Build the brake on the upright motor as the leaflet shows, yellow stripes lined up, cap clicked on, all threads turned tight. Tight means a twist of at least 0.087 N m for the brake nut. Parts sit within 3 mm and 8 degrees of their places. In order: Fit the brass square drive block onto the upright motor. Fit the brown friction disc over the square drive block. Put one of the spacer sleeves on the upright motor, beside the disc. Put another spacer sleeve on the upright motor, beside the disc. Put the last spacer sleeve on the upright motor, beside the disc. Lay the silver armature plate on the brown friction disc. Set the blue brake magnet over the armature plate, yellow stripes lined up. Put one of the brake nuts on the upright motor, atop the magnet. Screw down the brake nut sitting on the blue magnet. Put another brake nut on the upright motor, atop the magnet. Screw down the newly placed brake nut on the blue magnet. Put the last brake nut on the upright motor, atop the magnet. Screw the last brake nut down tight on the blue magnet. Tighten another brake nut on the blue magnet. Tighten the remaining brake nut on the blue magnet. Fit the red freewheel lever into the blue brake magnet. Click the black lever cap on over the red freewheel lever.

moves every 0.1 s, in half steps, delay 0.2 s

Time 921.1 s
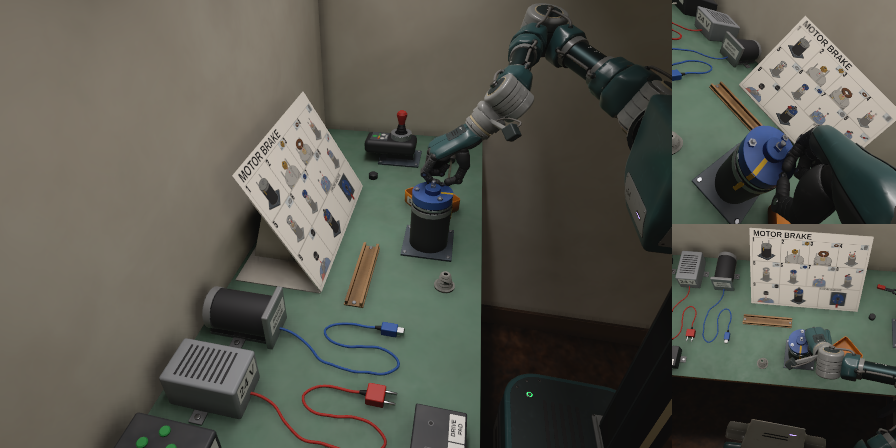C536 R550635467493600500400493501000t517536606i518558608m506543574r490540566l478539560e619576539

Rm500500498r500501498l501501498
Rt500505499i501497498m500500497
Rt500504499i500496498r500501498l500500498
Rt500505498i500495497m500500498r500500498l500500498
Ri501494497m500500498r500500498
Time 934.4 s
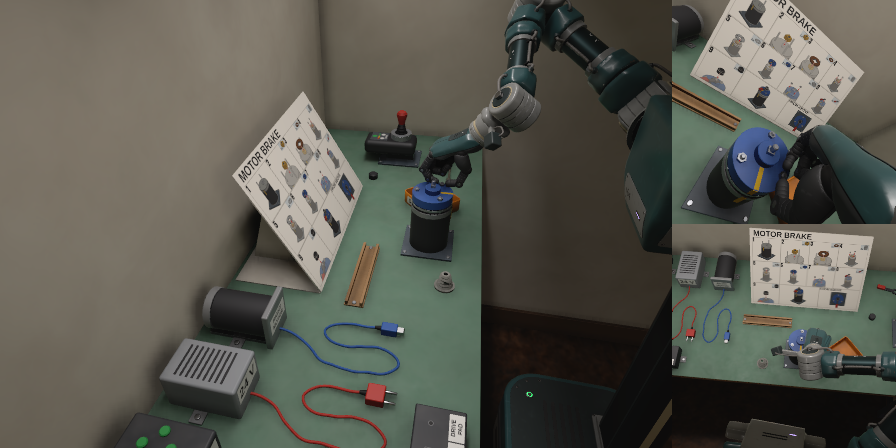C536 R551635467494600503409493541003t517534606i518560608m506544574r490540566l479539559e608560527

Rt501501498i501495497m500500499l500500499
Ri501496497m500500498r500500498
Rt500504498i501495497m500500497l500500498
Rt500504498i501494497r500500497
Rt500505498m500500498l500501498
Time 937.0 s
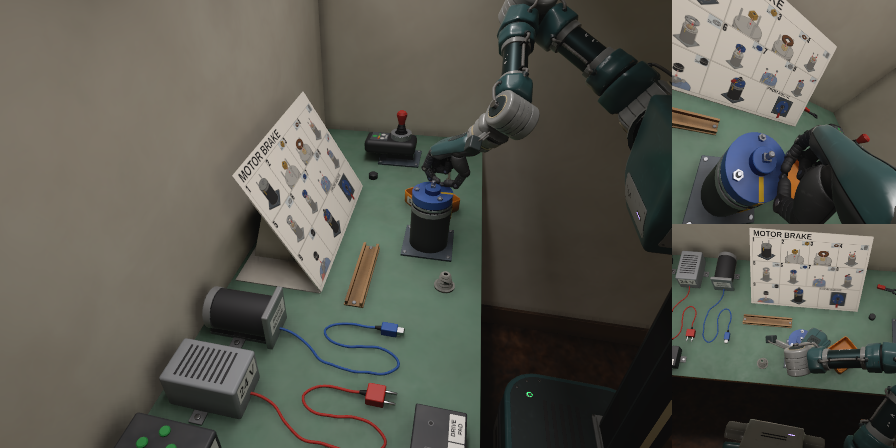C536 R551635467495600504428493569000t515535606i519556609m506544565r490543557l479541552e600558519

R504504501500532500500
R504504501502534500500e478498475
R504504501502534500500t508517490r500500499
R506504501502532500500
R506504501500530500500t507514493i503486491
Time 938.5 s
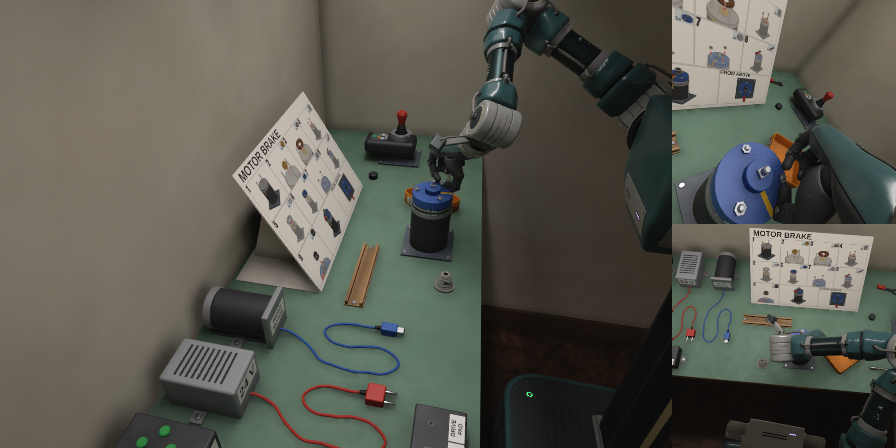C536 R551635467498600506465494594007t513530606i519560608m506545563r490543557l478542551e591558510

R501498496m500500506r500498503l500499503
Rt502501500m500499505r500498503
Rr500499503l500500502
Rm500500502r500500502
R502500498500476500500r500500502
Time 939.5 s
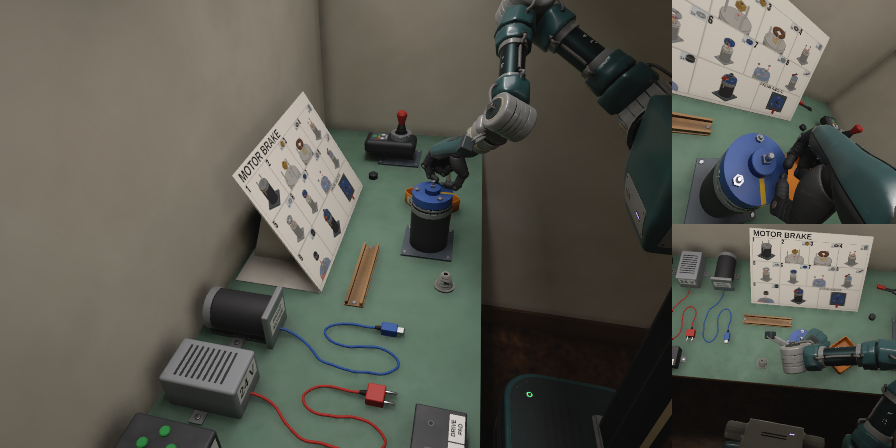C536 R551635467496600505432494573005t517533606i518562608m506543574r490539565l478540559e598558517

Rt500504500
R499500494i500495500
Rt500498500
Rt501501498i501497498
Rt501508495i502492494m500500498r500500498l501501498
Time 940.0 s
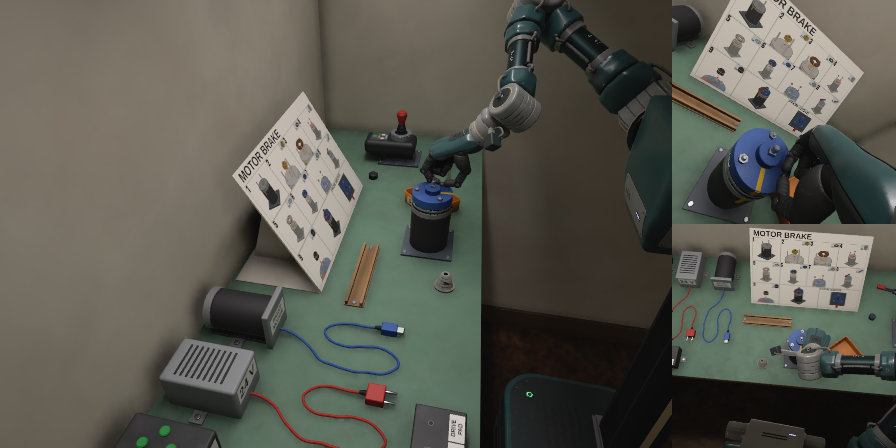C536 R550635467494600503409493542000t517536607i518557608m506543574r490540566l478539560e607560526

Rt502514491i503486490m500500497r500500497
Rt502515491i503485490l501501497
Rt502517490i503483489m500500497r500500497
R502500498t502517491m500500497r500500497l500500498
Rm500500497r500500497l500500498
Rm500500497r500500497l500500498
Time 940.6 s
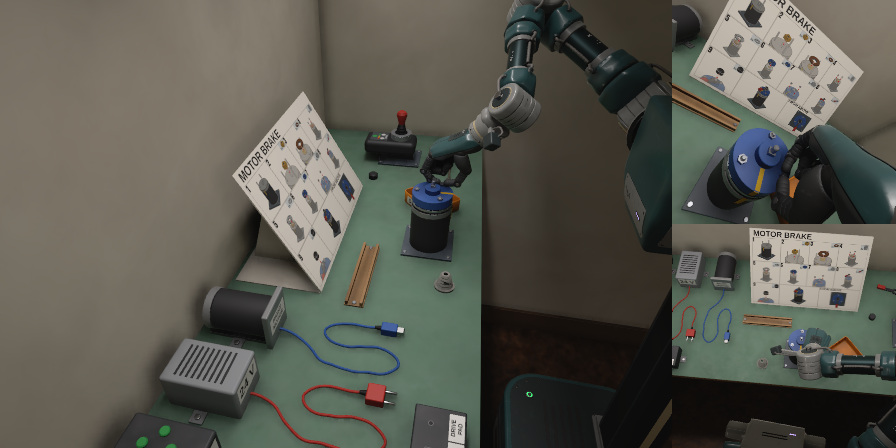C536 R550635467494600503410493542000t518536606i519556608m507543570r490540562l479540556e608560526

R502502498
Rm500500497r500501497l500501498
hold
R502504498m500500497l500501498
hold
Rm500501498r499501499l500501498
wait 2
Rm500501500r500501499
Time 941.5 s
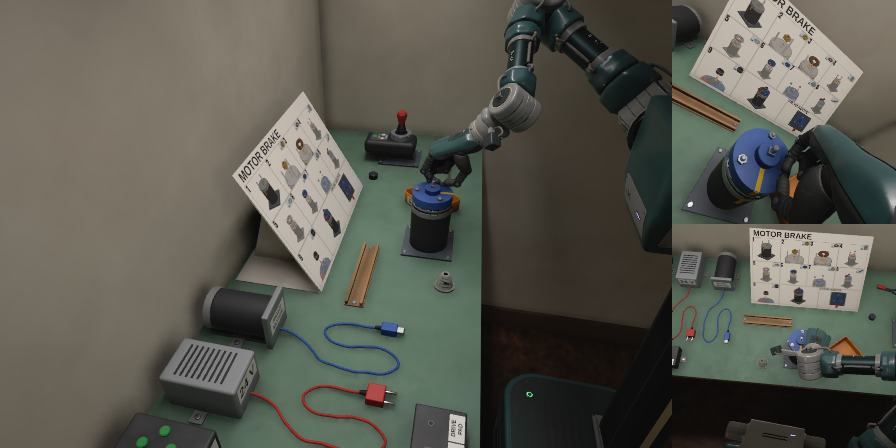C536 R550635467494600503410493542000t518536606i519556608m507544563r490541557l478541552e608560526

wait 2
R502506500500510500500
R502506500500520502500
R502506500500524500500
R502506500500524500500
R502506502500524500500
R502506502502524500500
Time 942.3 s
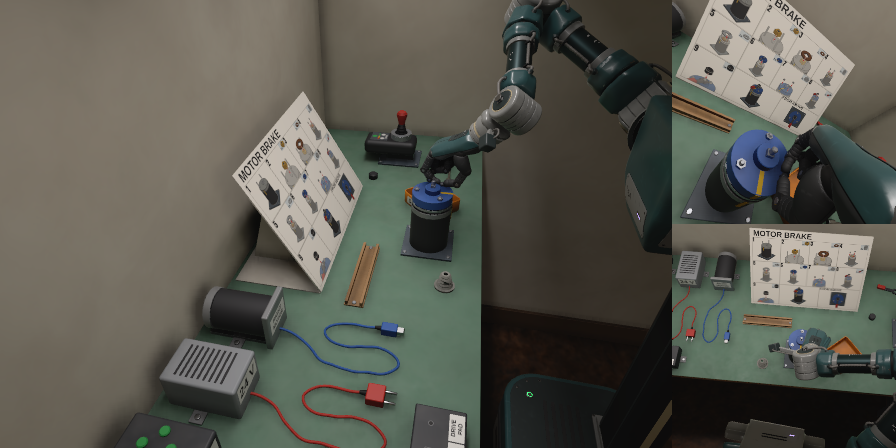C536 R550635467493600503415493552000t517536606i519556608m507545563r490542556l478542551e605560524

R502508502502524500500
R502508502500526500500e478494477
R502506502500526498500
R502506502502526498500
R504506501502524500500
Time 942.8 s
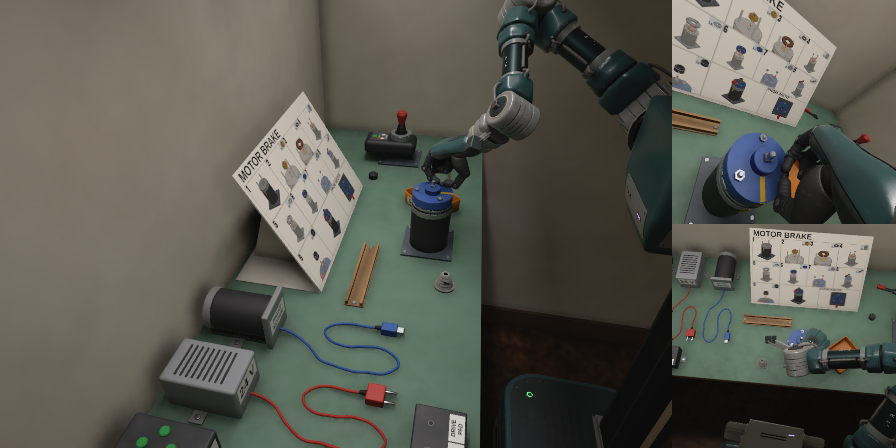C536 R550635467494600504427493568000t515536606i519556608m507545563r490542556l478542551e600559519

R504506501500524500500
R505506503500526500500
R505506503500526500500t507517490r500501500
R505506503502526500500
R507506503502526498500
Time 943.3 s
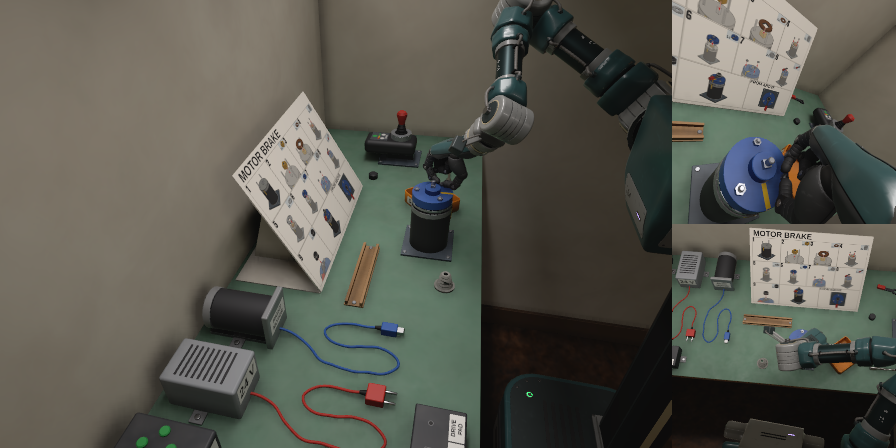C536 R550635466495600505443493582000t513535606i519556608m507545563r490542556l478542551e595558514

R507506503502524498500
R507506503500524500500t509518489i503484489
R507506503500526500500e487500484
R509506503500524500500t507514493i502488493
R509502503502516500500t502505498i501496498
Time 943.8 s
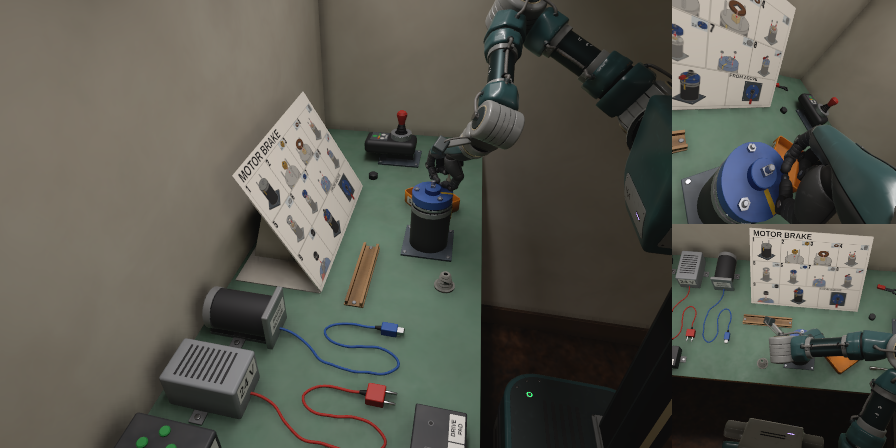C536 R550635466497600506462493592000t513535606i519555608m507545563r490543556l478542551e591558510

R510498500t495499500i500501501
Rt495498500i500502501
Rt496497500i500503500
Rt498497501i500503500
Rt500498500i500505500m500500501r500500501l500500501
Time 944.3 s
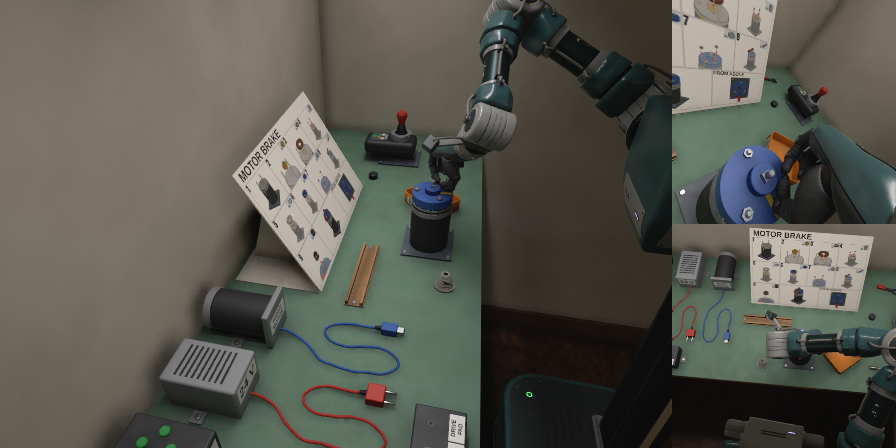C536 R550635467498600507473493596001t514534606i519556608m507545563r490543556l478542551e590558508

Rt502500499i499504500m500499505r500497503l500498504
Rt503501499i499503500m500500506r500498506l500499503
R500498498t503501500m500500506r500499504l501498505
R500500498t502500500m500500506r500500503
Rt502500500r500500502l500500503
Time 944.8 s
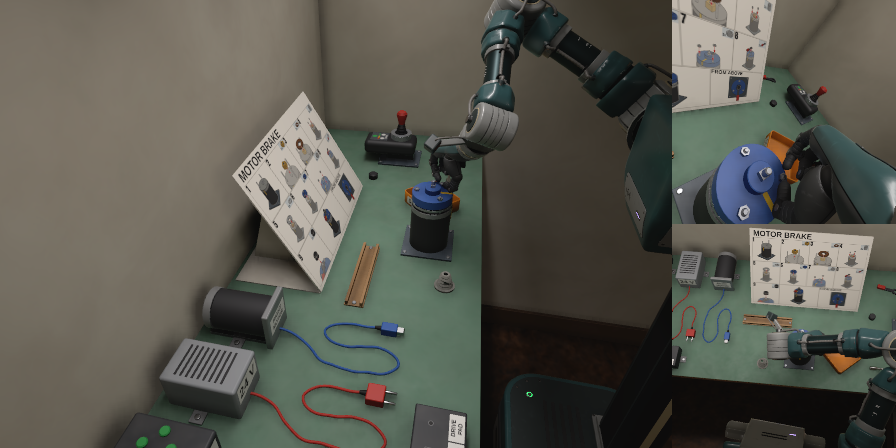C536 R551635467498600507473493596006t515532606i518561608m507544567r490541559l478540554e590558508

Rm500499504r500500502l500500503
Rm500500502r500500502l500500502
Rm500499501r500500502
Rr500500502l501500501
hold
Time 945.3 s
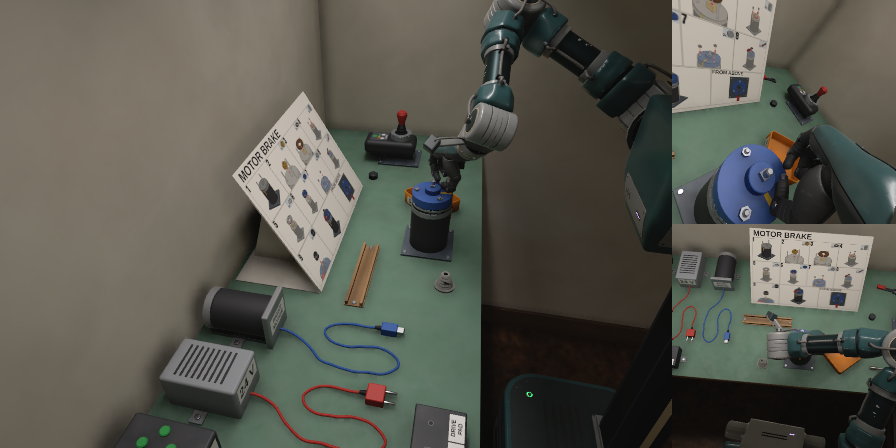C536 R551636467498600507473493596005t517532606i518562608m507544574r490541563l478540558e590558508

Rr500499501
Rr500499501
hold
R502498498
R502492498
R502484498
R502474498e514476496
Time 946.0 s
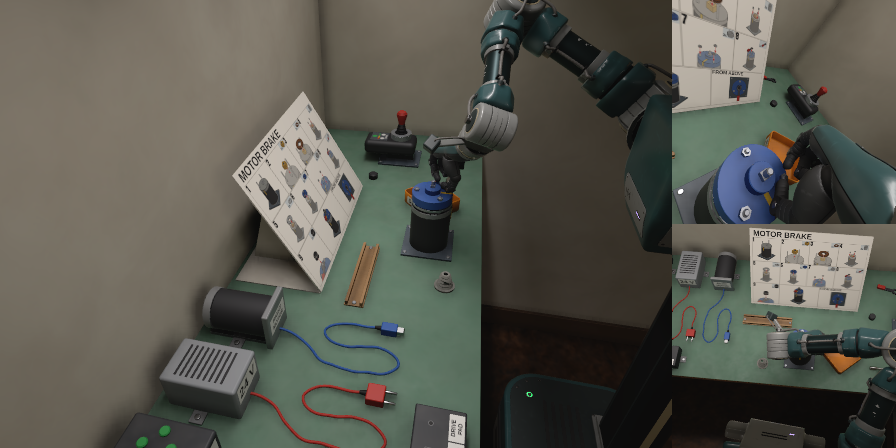C536 R551636467498600507473493596005t518532606i518562608m507543574r490540566l479540559e590558508

R502466498e523458490
R501454496e525460492
R502448498e522472500
R500448498e521476503
R500456498e522472497
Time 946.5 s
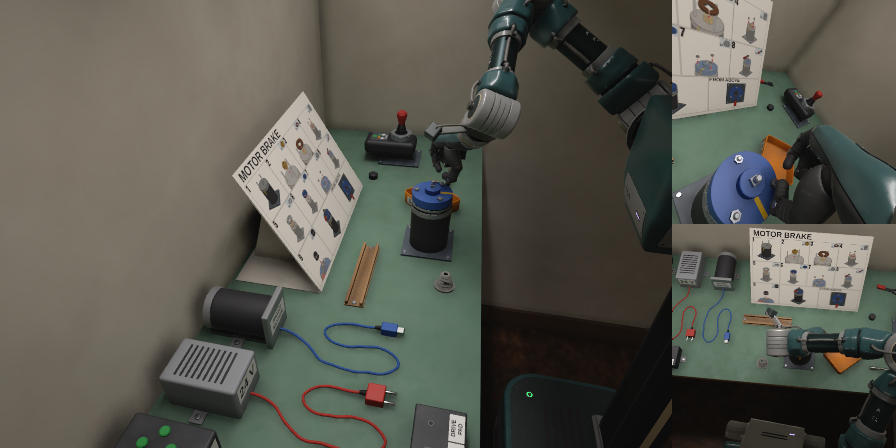C536 R551628467497600507473493596005t518532606i518562608m507543574r490540566l479540559e594551506

R502474498e515480494
hold
hold
R500500498
hold
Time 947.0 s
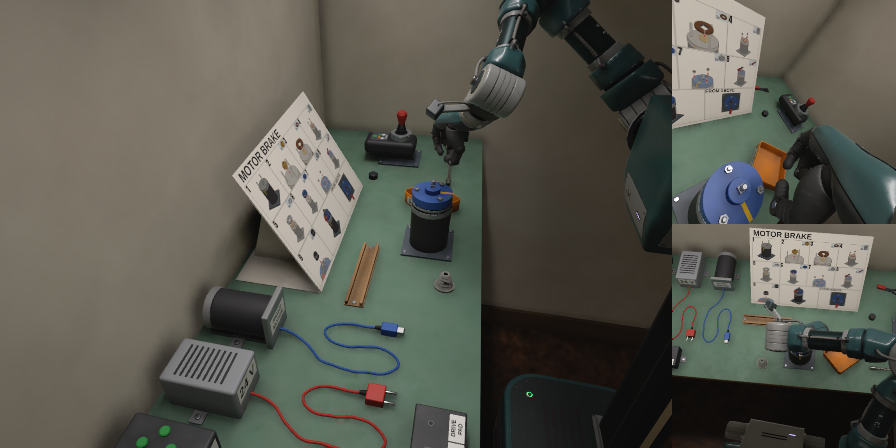C536 R551619467498600507473493596005t518532606i518562608m507543574r490540566l479540559e598545506

hold
R504498497
R504498499
hold
hold
hold
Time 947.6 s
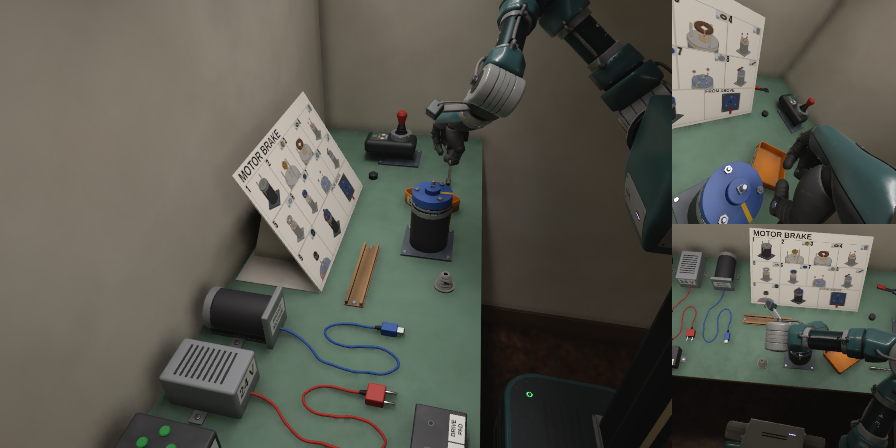C536 R551619467498600507473493596005t518532606i518562608m507543574r490540566l479540559e598545506

Ri500501500
Rt500496505i499504505m499500505
Rt500485514i499517515m499505522
Rt501469518i502533517m498527543
Rt500465513i505536511m499551545
Rt499471504i505526502m498555529
Rt497483499i505511499m502536509
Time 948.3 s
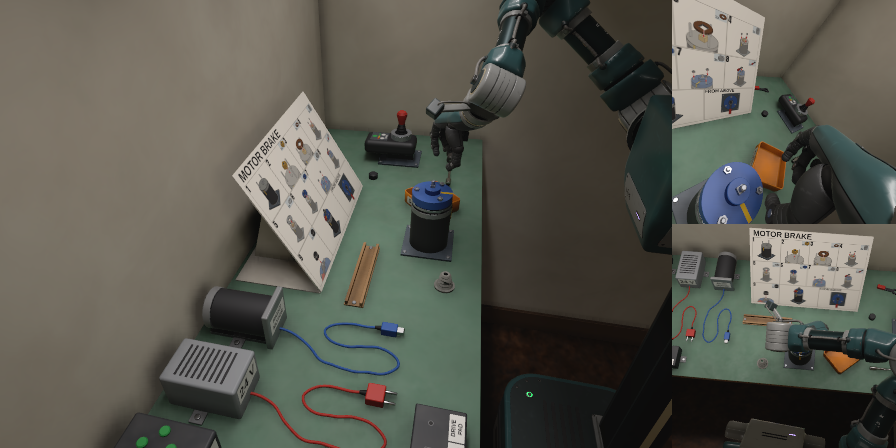C536 R551619467498600507473493596045t518511623i518587625m504555607r490540566l479540559e598546506

Ri503504499m502519500
hold
hold
hold
hold
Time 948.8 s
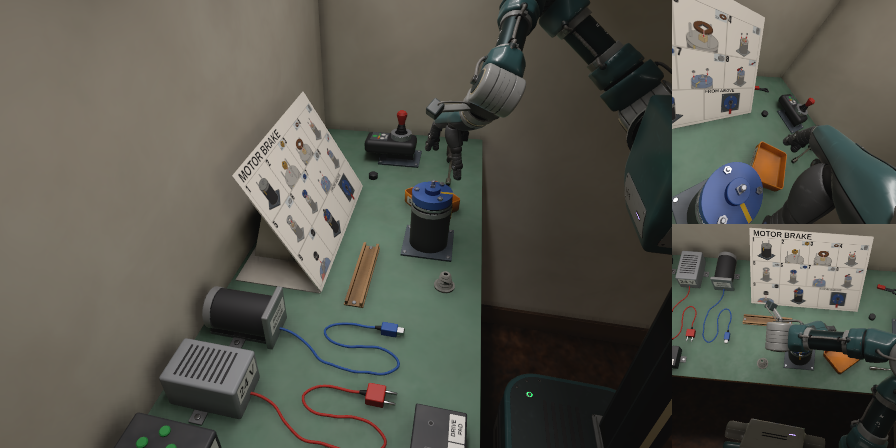C536 R551619467498600507473493596096t515488623i524606624m506606625r490540566l479540559e598546506

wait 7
R493488509500496500500t500505501i500498500m500499500
R481476523498490502500t500512501i500493501m500493500
R466480544496484503500t500516501i500488501m500488500
R455492562497478505500t500514500m500488500
R442504578497474505500t500513500m500488500
R433510588495472505500t499514500i500494499m500488500e539538565
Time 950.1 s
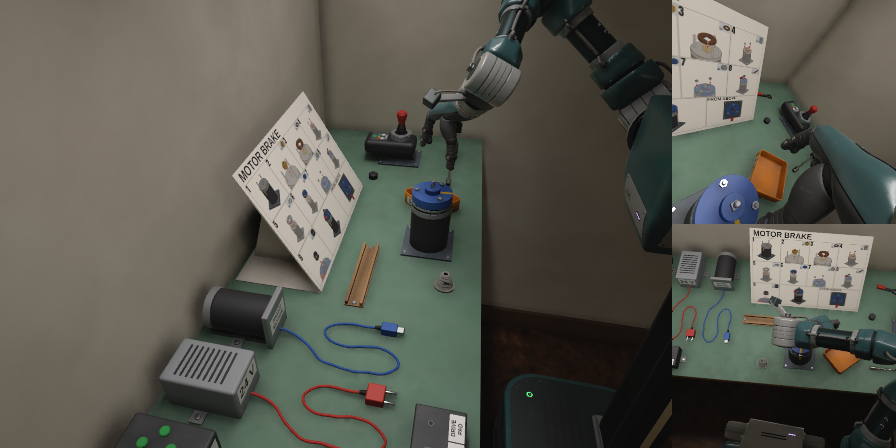C536 R547616472496600505467494594084t515499624i524597627m506600625r490540566l479540559e602546511

R428516595495470505500t500514500i500491499m500488500e540542560
R428518596495468505500t500513500i500490500m500488500e535548557
R426524597495468505500t500510500i500489500m500488500e528554550
R426526597493468505500t500507500i500488500m500488500e521552541
R426532595493470505500t500501500i500488500m500493500e513552532
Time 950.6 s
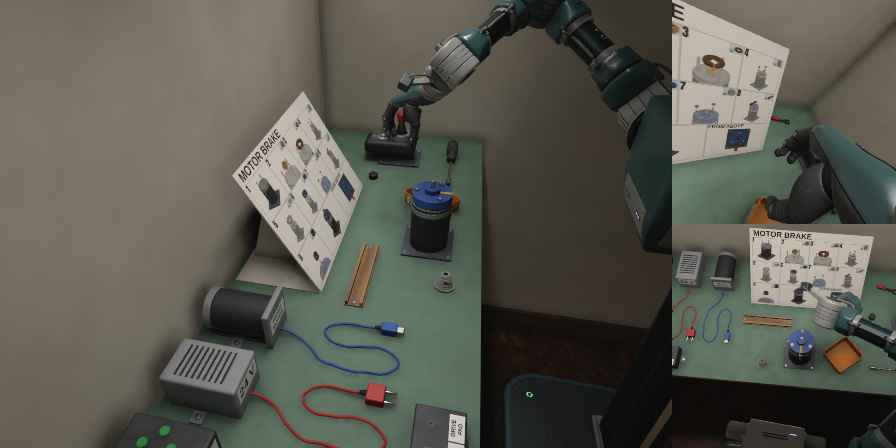C536 R530619496493600499444497583049t515519624i524584625m506581625r490540566l479540559e612557527

R426534595493470505500t500501500i500494500m500495500e502550524
R428538593495470505500t500502500i500495500m500497500
R428540593495470505500i500498499
R427546591492470503500t501510497i499494498m500494498r500501498l500500498
R429552590492472503500t500501500i500498500m500499500r500501500l500499500
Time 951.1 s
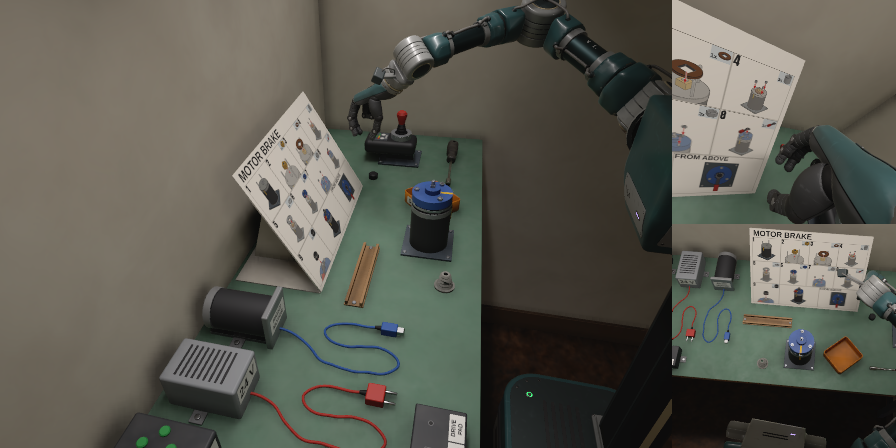C536 R511628522491599490423500564030t515525624i524571626m506569625r490540566l479540559e613569534

R434556581496480503500t500507499i499496500m500496499r500500499l500500499
R441556572498490502500t499496501i500502501m500502501r500500501l500500501
R450556557t500497501i500501501l500500501
R459558545
R472558529
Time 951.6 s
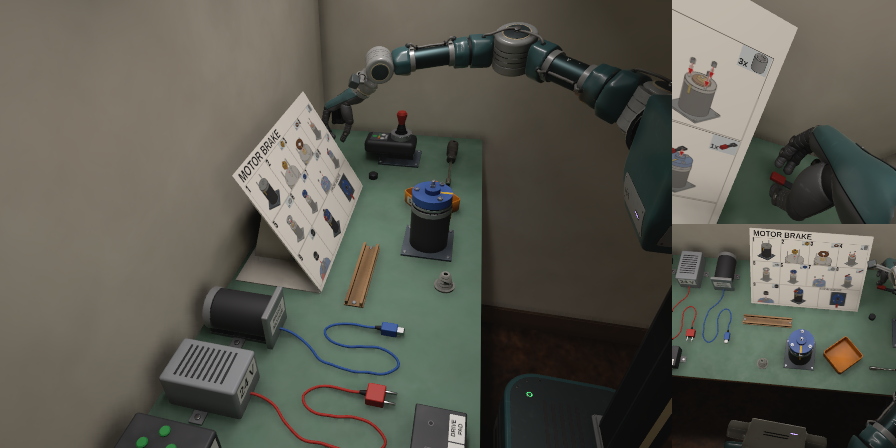C536 R495640544493599484412502548019t515531623i523566625m506565625r490540565l479539559e601586531

R482556517t500499500
R493546507
R500534498
R503516495
R503504495500500502500
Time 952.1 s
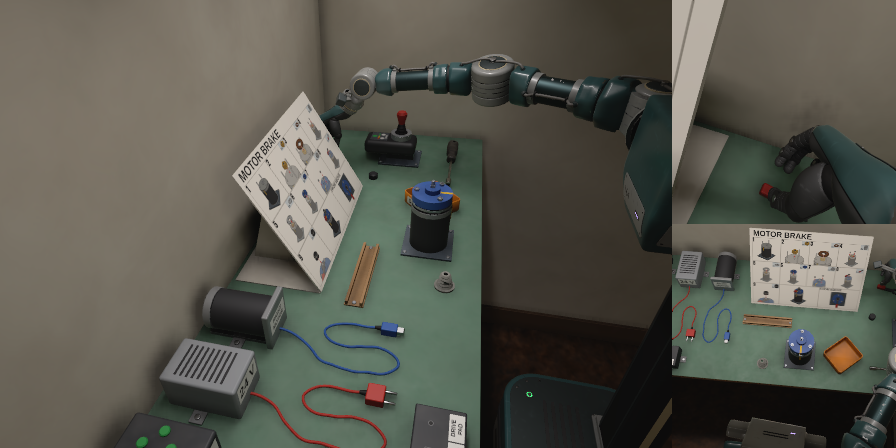C536 R487655554493598484412502547025t515527624i523568626m506567625r490541566l479539560e589599521

hold
hold
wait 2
R505496495
R507496493
hold
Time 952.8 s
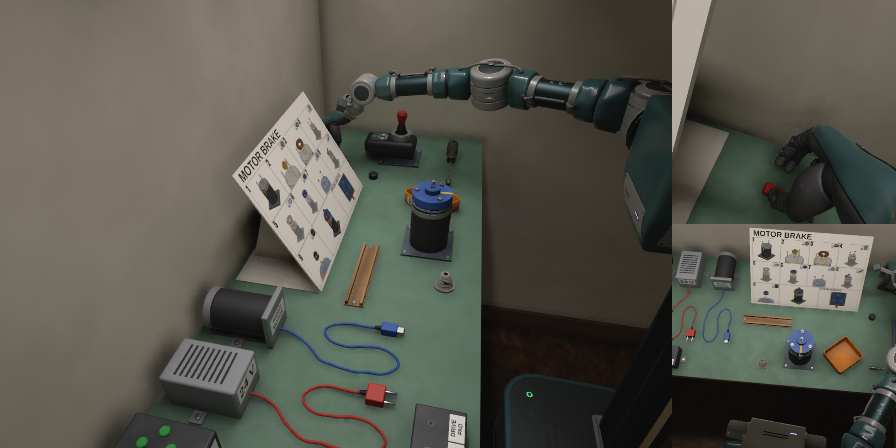C536 R486659554492598484412501547026t515526624i523568626m506567625r490540566l479539560e589601521

hold
hold
R506508501
R511518504
R511522502
R506520499
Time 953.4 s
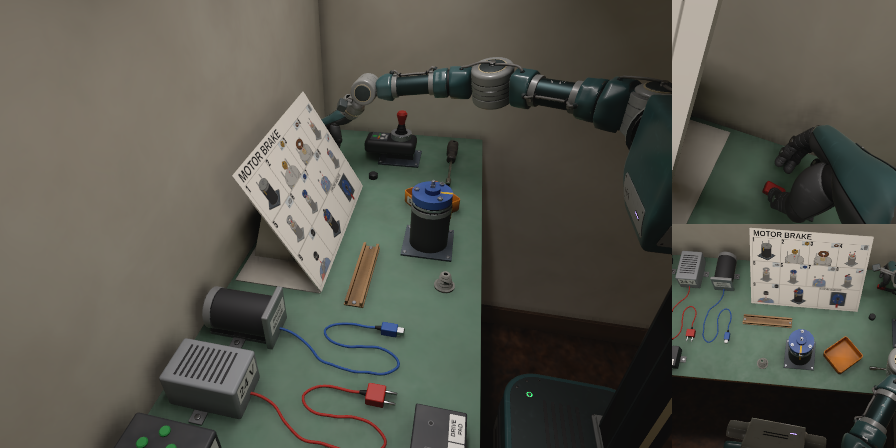C536 R487659554492598484412501547026t515526624i523568626m506567625r490540566l479539560e590601522

R503518495
R503516495
R504510497
R506508497t500503500i500495499m500497500
Rt500505500i500493499m500495500
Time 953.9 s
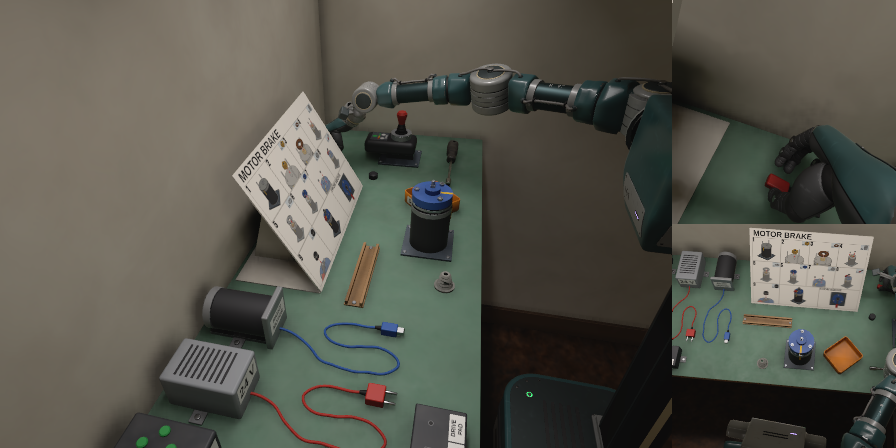C536 R488665555492598484412501547026t515526624i523568626m506567625r490540566l479539560e589604521

R505500495
Rt500504500i500495500m500495500
Rt500504500i500496500m500495500
Rt500499500i500496500
Rt500499500i500501500m500495500
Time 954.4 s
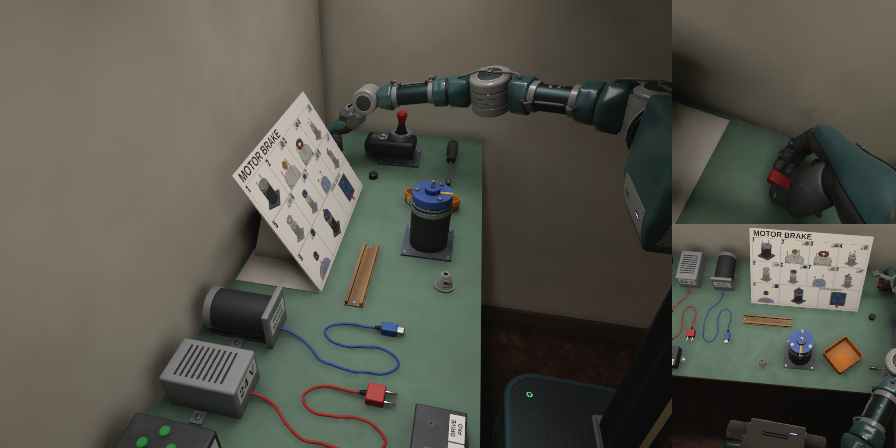C536 R488666555492598484412501547016t515531624i524561625m506562625r490540566l479539560e589605521

Rt500506498i500498499m500499499
Rt501516496i499495498m500496498r500500498l500500498
Rt502523492i498490496m500493496r500500497l501500497
Rt502522492i498489496m499492496
Rm499491496r500500497l501501497
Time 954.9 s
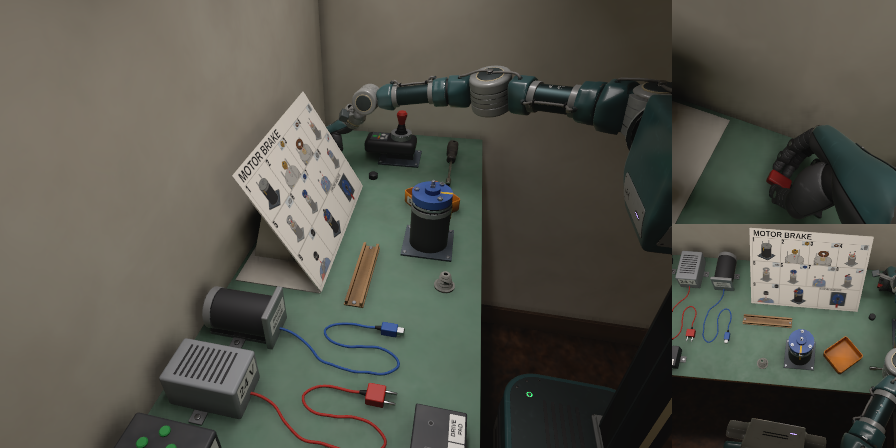C536 R488666555492598484412501547012t515532624i524559625m506559625r490540565l479539559e589605521

Rt502520493r500500497
Rl500500498
Rr500500497l500500498
R503496495
R503484495r500501497l500501498e497488496
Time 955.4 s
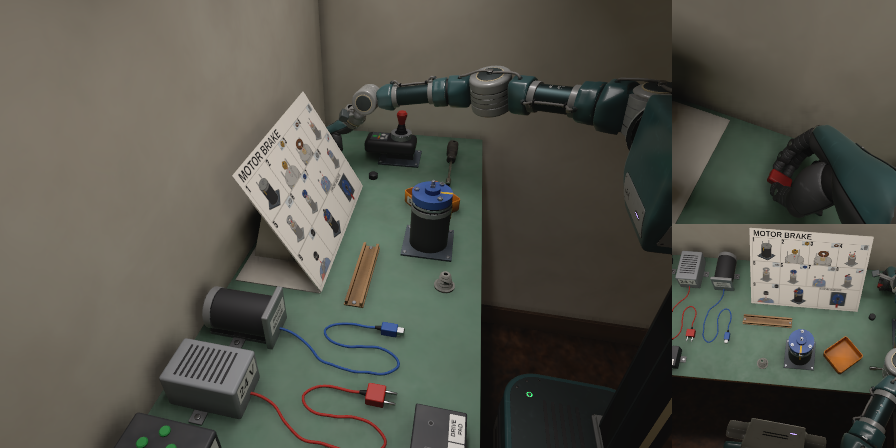C536 R488666555492598484412501547011t515533624i524559625m506559625r491540561l479540555e589605521

R503466495
R504442497502502500500
R508428497502500500500r499501498l500501498
R511414492500494500500
R522412486500484500500
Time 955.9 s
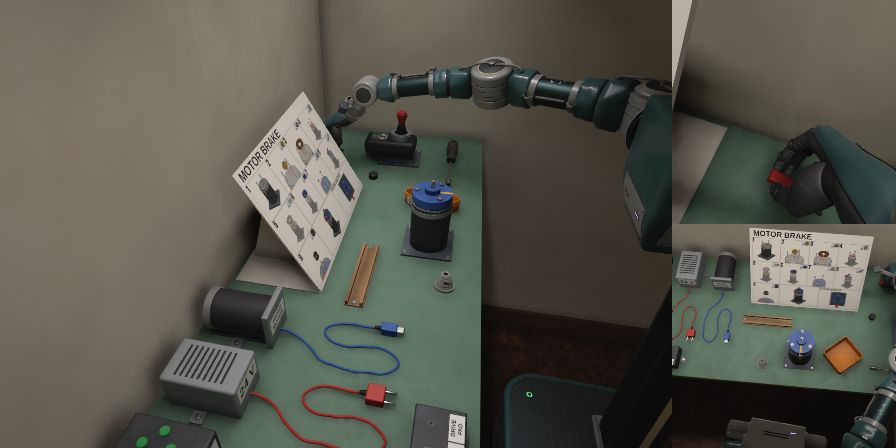C536 R488659555492598484412501548011t515533624i524559625m506559625r491541558l479541552e590600522

R551434466500460500500
R582464444500436500500e583484564
R596486428498422500500e580498556
R592494418498418498500e563514539
R582498406500416498500e540520524
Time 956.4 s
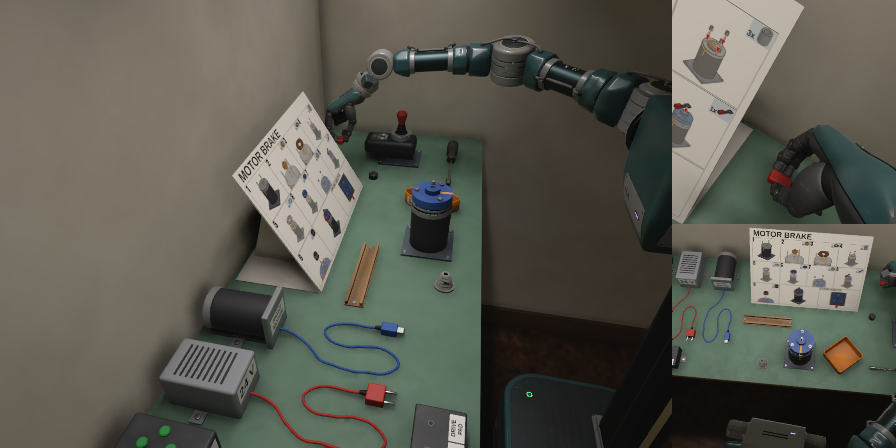C536 R497643549497599483403500522011t515533624i524559625m506559625r490542556l478541551e603591533

R573500399500416500500e525518514
R560500391498414498500e496516499
R549500387498414498500e474510488
R535502379498414498500
R527500376498416498500
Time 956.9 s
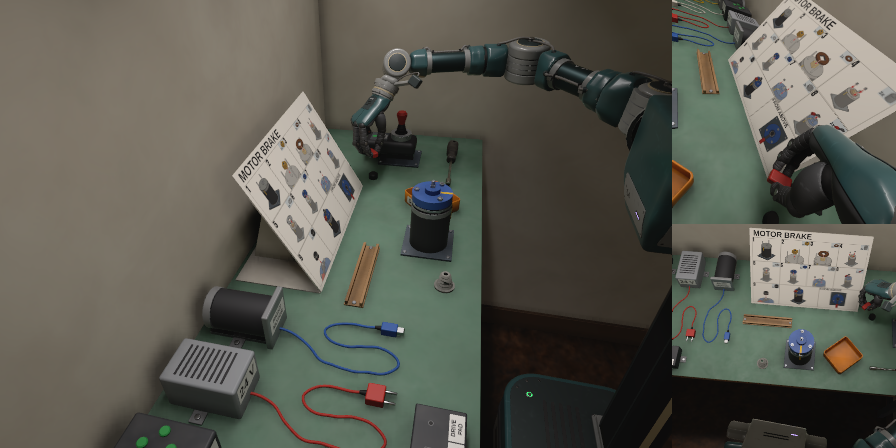C536 R519643523510599487417501444011t515533624i524559625m506559625r490542556l478541551e614594540

R525502377498430498500
R527506388500446498500
R522532422500462498500e473512480
R509558454498476500500
R501572482498488500500
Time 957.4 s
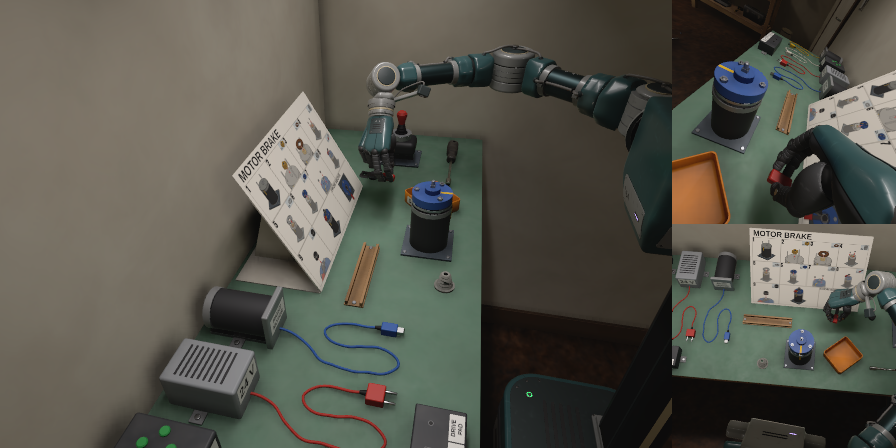C536 R526644493517598495466501406011t515533624i524559625m506559625r490542556l478541551e603596533

R499572494
R500560498
R501550496
R502536498
R502526498t502515495i498492497m500493497r500501500e497508496
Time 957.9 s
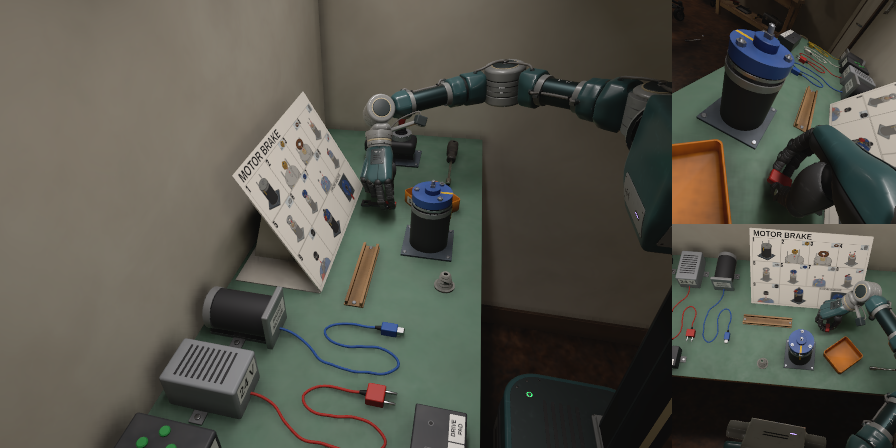C536 R526661490517598495473500404011t515533624i524559625m506559625r490542556l478541551e600604530

R502514498t501505499i499497499m500498499
Rt500499500i500501500m500501500r500499500
Rt500499500r500499500
Rt500499500i500502500m500502500
Rt500498500i500502500m500503500
Rt500495500i500506500m500507500r500500501l500499501
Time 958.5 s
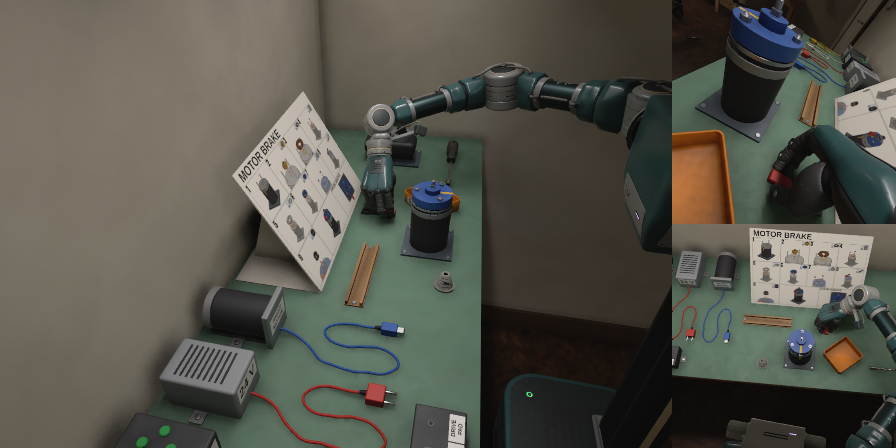C536 R526666490517598496473500404014t515531624i524561625m506560625r490541556l478541551e599606530

Rm500508500r500500504l501497503
Rt500497500r500499504l500498505
Rm500504501r500499507
R502496498l500500502
R502486498r500500504l500501503
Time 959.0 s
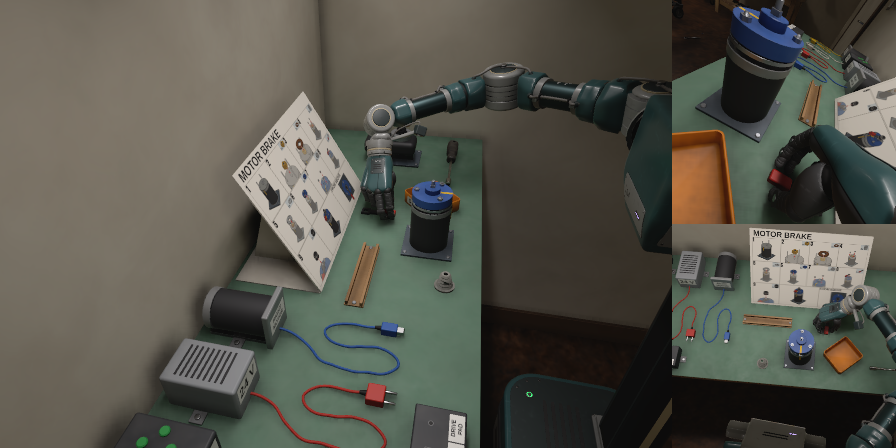C536 R526666490517598496473500404025t515527624i524566625m506567625r490541558l479539553e599606530

R502470498m500500501r500500502
R502450498m500498500r500500502l500501503
R502438498
R502456498l501500501
R502482498l501499501
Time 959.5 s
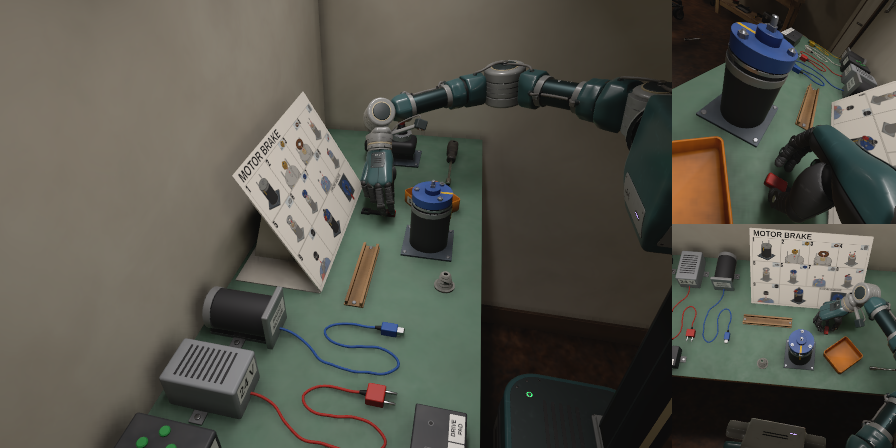C536 R526661490517598495473500404026t515526624i524567625m506569626r490540565l478540558e600604531

hold
hold
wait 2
R500500498
R500502500
hold
